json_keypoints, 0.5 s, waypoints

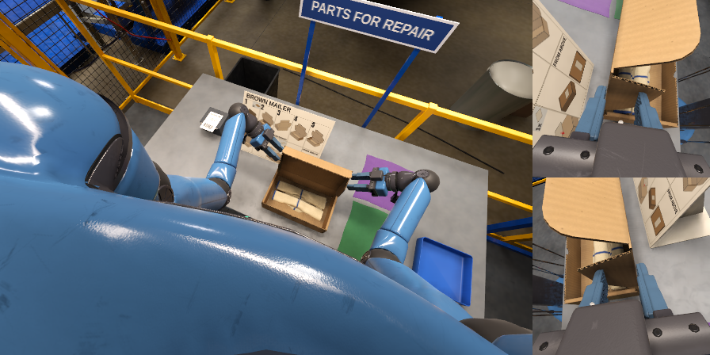R 496 -152 219, -7 76 -64, 100 1 -10, 40. L 494 158 219, -6 -76 -64, -99 -1 10, 39. Base. Camera 83 25 962, 36 17 -92, 42 -91 0
{"right": {"points": [505.0, -242.8, 296.0, 466.8, -151.8, 221.6, 526.1, -151.2, 215.7]}, "left": {"points": [501.2, 249.6, 296.1, 464.9, 157.7, 222.0, 523.5, 158.1, 216.1]}, "base": [0.0, 0.0, 0.000]}

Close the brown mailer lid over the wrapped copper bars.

{"right": {"points": [495.5, -228.3, 295.4, 456.5, -136.9, 220.4, 522.9, -136.8, 215.6]}, "left": {"points": [491.6, 235.4, 295.7, 454.0, 142.8, 221.6, 519.7, 143.7, 216.4]}, "base": [0.1, 0.1, 0.000]}
